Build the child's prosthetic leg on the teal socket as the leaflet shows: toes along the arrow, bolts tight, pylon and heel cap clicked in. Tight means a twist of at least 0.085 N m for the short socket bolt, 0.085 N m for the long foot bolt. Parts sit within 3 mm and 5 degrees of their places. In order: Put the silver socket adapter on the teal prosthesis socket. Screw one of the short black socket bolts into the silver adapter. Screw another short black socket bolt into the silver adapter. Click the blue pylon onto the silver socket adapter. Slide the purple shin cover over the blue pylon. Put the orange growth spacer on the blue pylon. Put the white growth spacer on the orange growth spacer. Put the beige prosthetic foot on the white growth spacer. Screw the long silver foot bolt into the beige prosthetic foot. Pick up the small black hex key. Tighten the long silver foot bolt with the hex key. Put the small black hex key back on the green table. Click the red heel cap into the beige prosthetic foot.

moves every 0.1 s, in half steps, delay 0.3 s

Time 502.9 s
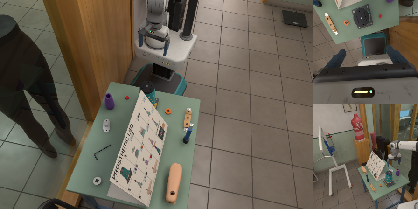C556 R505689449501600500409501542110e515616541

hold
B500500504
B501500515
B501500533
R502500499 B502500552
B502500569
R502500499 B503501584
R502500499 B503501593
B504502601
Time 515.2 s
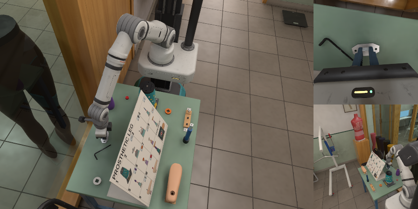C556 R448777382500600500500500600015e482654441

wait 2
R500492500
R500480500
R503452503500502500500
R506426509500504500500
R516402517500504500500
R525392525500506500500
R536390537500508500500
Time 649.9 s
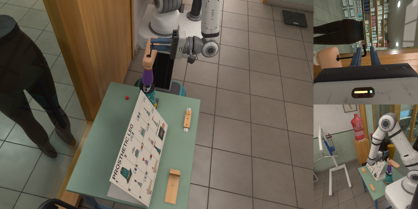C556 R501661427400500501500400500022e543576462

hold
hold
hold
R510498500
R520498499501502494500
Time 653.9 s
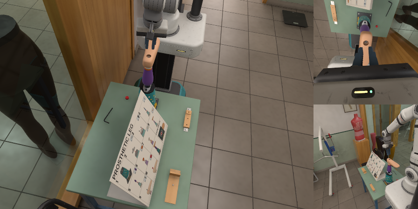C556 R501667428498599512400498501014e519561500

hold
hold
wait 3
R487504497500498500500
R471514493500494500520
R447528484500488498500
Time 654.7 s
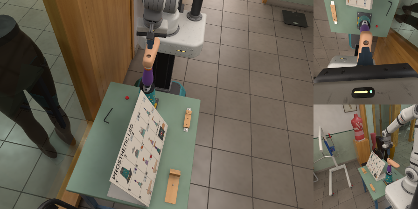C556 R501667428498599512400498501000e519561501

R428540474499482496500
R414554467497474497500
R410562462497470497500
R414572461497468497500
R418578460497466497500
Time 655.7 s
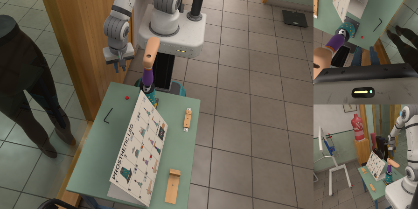C556 R469692415499600509407502465020e502570472

R462610472496468499500
R468614477496468499500
R472614480496466499500
R478616485496466499500
R485618487496468499500
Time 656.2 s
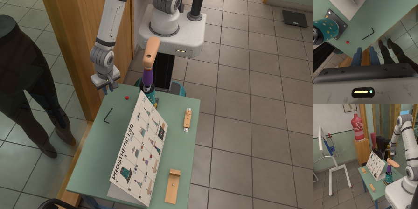C556 R455720407499600505422503438020e486587452

R487618489496468499500
R491616490496468499500
R494606493496474499500
R497590497498482500500
R498560500498488500500
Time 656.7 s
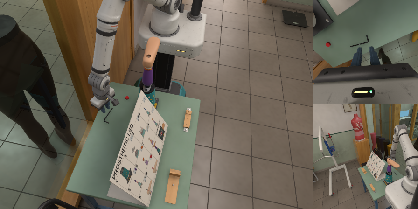C556 R449752404500600502444502417020e474609438

R500534500
R500514500
hold
hold
hold
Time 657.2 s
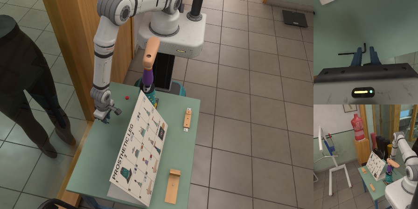C556 R449772403500600500457500410020e468626431

hold
R498504500500500500494
R499510502
R497516505
R497520505
R499518504
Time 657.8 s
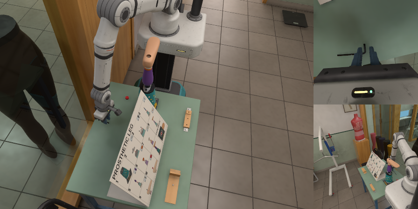C556 R449773403500600500457500410014e468627431

R499512502
R498506500
hold
hold
hold
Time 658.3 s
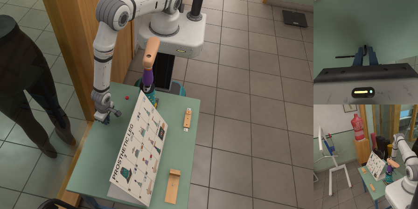C556 R448778404500600500457500410014e467630430

hold
R500500500
R500502500
R500506500
R500506500
R500506500
R500506500
R502508501
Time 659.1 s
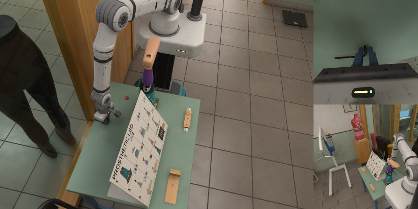C556 R448779404500600500457500410014e467631430

R500500500
hold
hold
hold
hold
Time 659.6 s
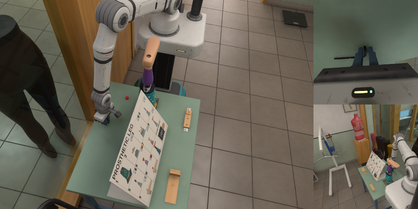C556 R448779404500600500457500410014e467632430

hold
R502500501500500500486
hold
hold
hold
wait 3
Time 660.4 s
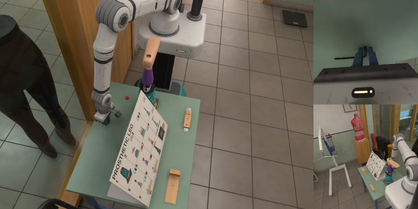C556 R448779404500600500457500410014e467632430

hold
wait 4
R500492500
R500480500500502502500
R498456500499504506500
R498434500500508510500
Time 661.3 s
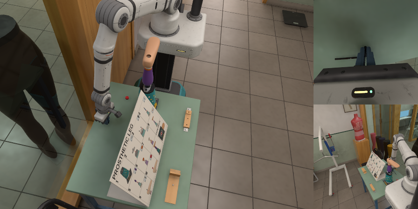C556 R448779404500600500457500410004e467632430

R498412500500514516500
R498400500500518525500
R498398500497520530500
R498402500495520530500
R500400500495522532500
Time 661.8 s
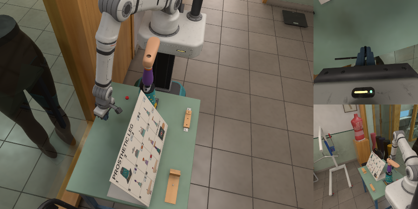C556 R448766404493600500452496412004e471620433

R504392499494524534500
R506384499491526537500
R510380498489526538500
R514380499487526538500
R520380499485524539500
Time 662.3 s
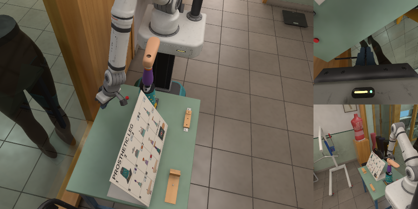C556 R448738404465594500440478423004e487598439

R525382502485522539500
R532384503482522537500
R538386503480520538500
R545388506480518538500
R551390508480518538500
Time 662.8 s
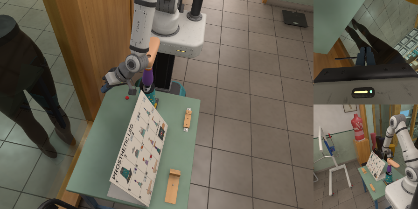C556 R453706403435576500438447442004e505581451

R557396513478516538500
R566402517476514539500
R574410523476512539500
R579418530476512537500
R585430537474510537500
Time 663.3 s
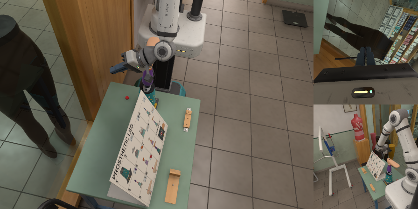C556 R465676405413550500454419464004e519573462

R588442547476508537500
R586462557477506534500
R576482560480504529500
R560504551485504522500
R540518538491502514500
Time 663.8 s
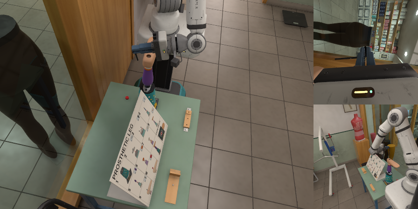C556 R487655414402517500483402488004e531570469

R519522520
R506518509
hold
hold
hold
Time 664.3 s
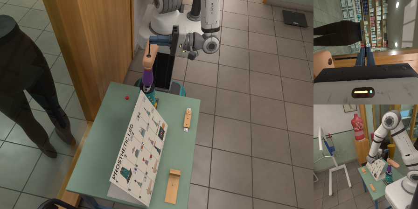C556 R501655425400499500501400501004e541573466

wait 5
R500502500
R500504502
R499506502
R499508502
R499510502
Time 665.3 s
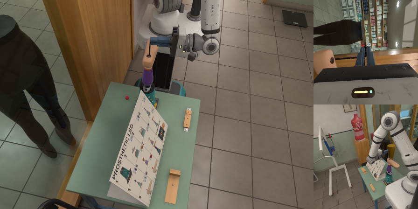C556 R501656426400500501500400500004e541574465

R499510504
R499510504
R499510502
R499508502
R500506500
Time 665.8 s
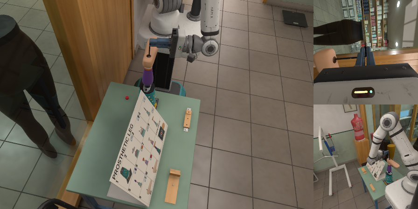C556 R500659426400500501500400500004e542575464

R500506500
R500506500
R500506500
R500500500
hold
